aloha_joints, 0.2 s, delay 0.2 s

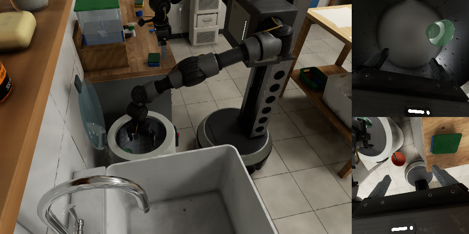R joints 136 -16 -135 80 -34 53 -165, 525 52 461, 0 0 -100, 0 -100 0, 110. L joints 81 6 -146 30 -44 40 -161, 683 291 106, 0 0 -100, 89 -45 0, 108. Torso joints 622. Camera 665 1073 1050, -14 -69 -71, -98 20 -1
[1.414, 0.105, -2.552, 0.518, -0.772, 0.700, -2.806, 0.98, 2.378, -0.282, -2.362, 1.393, -0.602, 0.919, -2.885, 1.00, 0.622]

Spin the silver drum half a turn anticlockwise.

[1.426, 0.112, -2.541, 0.543, -0.779, 0.686, -2.806, 0.98, 2.383, -0.281, -2.359, 1.389, -0.609, 0.927, -2.891, 1.00, 0.581]
